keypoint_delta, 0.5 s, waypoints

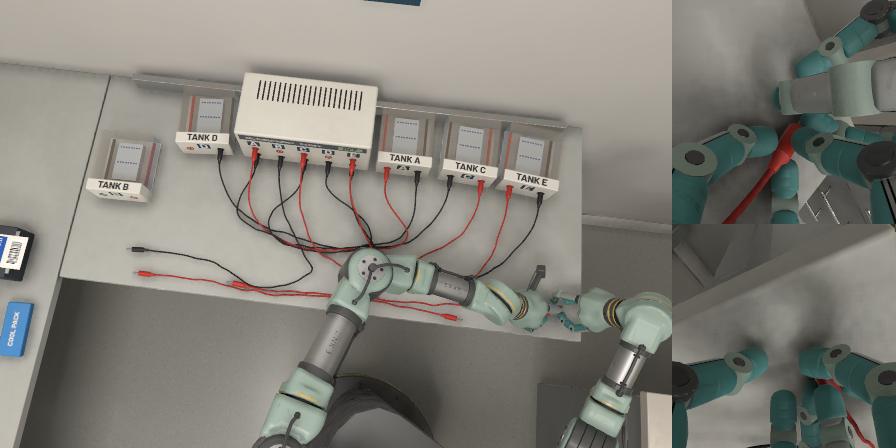R 531 1222 117, -29 94 18, -86 -18 -47, 24, tips 0 -20 147, 17 10 146, -18 10 147. L 489 1224 101, 70 72 -3, 72 -70 -3, 12, tips 0 14 147, 12 -6 147, -13 -7 147. Base. Camera 1242, 0 97 25, 100 0 0

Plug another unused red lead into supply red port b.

R500501500504500502496498498t500500500i502501501m500500500 L500502500492508500510491499t500488495i483509491m516508491 B500500500
